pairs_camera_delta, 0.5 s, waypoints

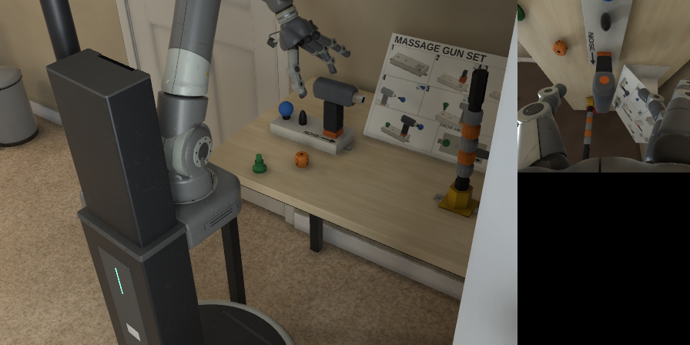R 161 -263 1695, 45 85 25, 60 -50 62, 130, tips 0 -79 176, 30 123 158, 0 74 178, -30 124 157. Base. Camera 992, -6 -81 -59

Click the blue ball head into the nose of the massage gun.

position x=-85 y=+14 z=+83 rotation rx=-9.9 ry=+3.1 rz=-17.1 grip=-37 thumb thumb_x=+0 thumb_y=+14 thumb_z=-1 index index_x=+0 index_y=+1 index_z=-1 middle middle_x=+0 middle_y=-25 middle_z=+0 ring ring_x=+0 ring_y=+0 ring_z=+1 | base forward=+0 left=+0 turn_left=+0.0
